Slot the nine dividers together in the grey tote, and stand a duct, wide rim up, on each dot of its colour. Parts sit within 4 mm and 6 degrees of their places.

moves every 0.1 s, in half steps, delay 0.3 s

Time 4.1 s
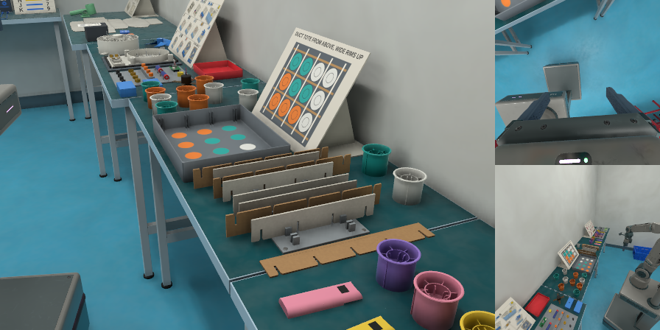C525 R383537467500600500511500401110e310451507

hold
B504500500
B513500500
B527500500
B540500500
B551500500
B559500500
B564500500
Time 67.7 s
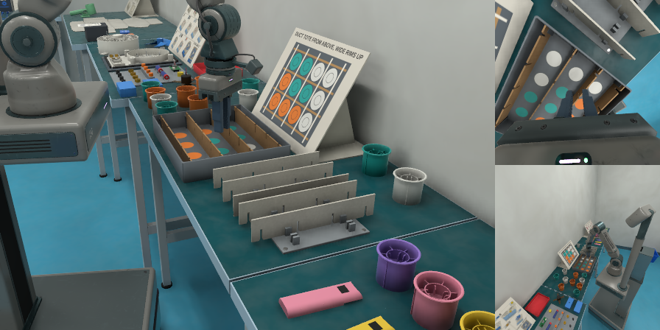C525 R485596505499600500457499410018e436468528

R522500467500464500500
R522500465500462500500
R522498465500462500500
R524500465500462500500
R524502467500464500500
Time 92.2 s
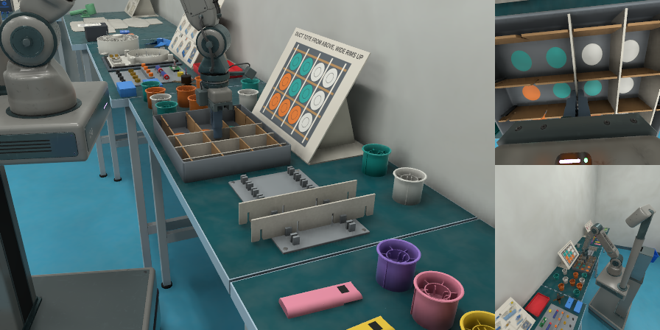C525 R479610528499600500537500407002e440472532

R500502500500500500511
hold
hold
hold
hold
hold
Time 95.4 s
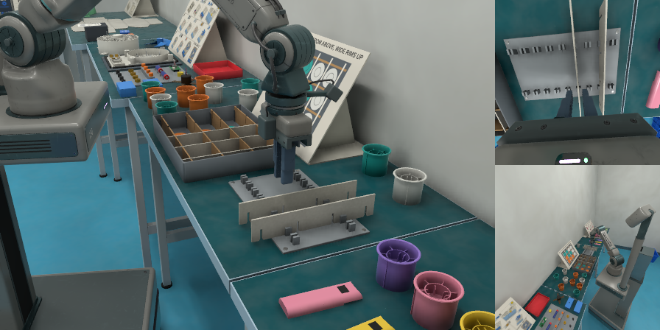C525 R515598445499600500537500407018e455492489

hold
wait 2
R513502507
R527506511
R538520516
R540536517500502500500
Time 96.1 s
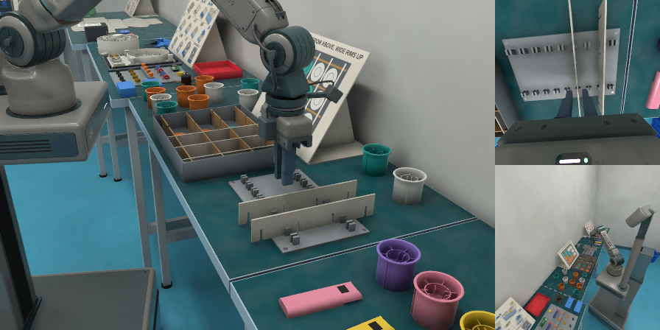C525 R516598445500600500537500407018e455493489

R528546513
R511546505
R500534500
R498522498
R500510500
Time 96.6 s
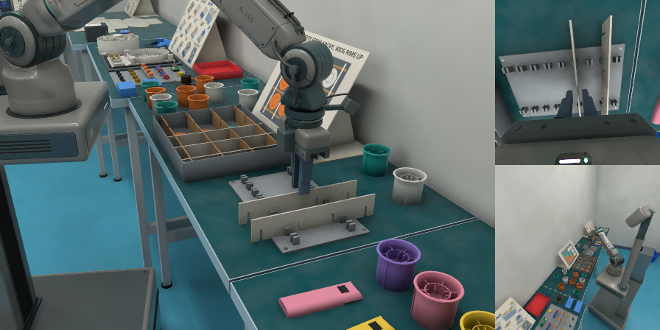C525 R524605448499600500536500407018e460501489

R500504500
hold
R500500500500500500482
hold
hold
hold
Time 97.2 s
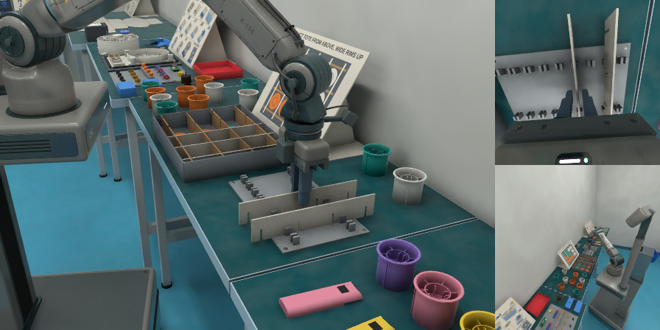C525 R524610448500600500536500407018e461504489

hold
hold
R500482500
R498460502
R495432509
R488418522
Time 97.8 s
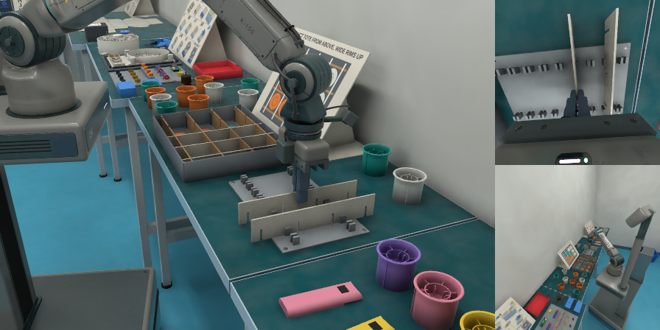C525 R524610448500600500536500407002e461504488

R474426549e467430542
R459448577502500498500e462426555
R449474595
R445490599
R448498601502498500500
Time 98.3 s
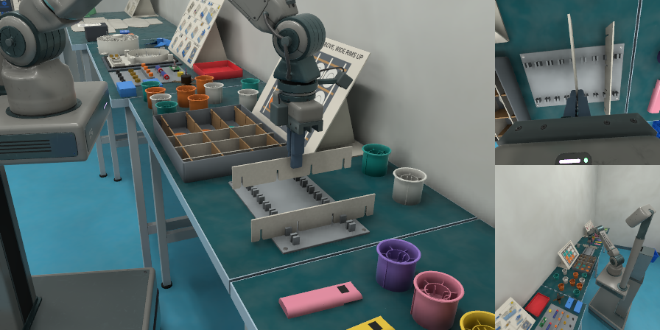C525 R520593455500600500536500407002e456492494

R448500601502500498500
R446500601502500498500
R444502601
R446502601502500498500
R446500601
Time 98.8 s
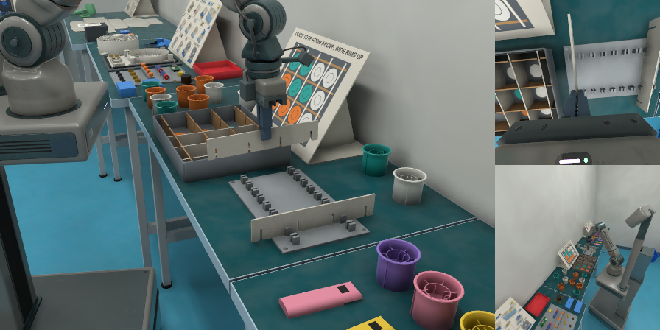C525 R506591481503600501536500407002e445476508

R446500601
R446500601502498500500
R446502601502498498500
R446500601502500498500
R446502601
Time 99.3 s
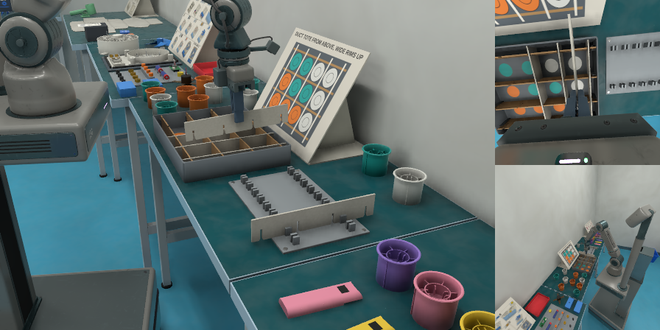C525 R492591508504600502536500407002e434467520

R449502599502500498500
R452504590
R459508577
R470512556
R482516534
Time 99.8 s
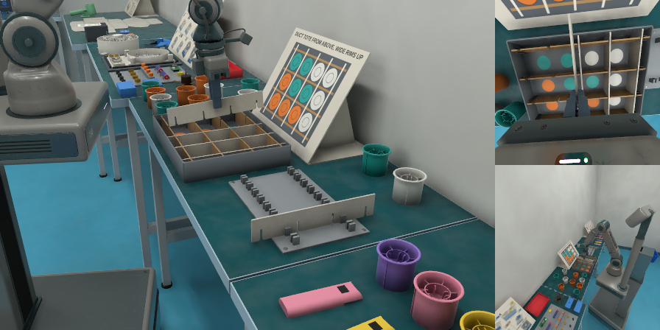C525 R478591534507600502537500407002e424462530

R492510515
hold
hold
R500500500
hold
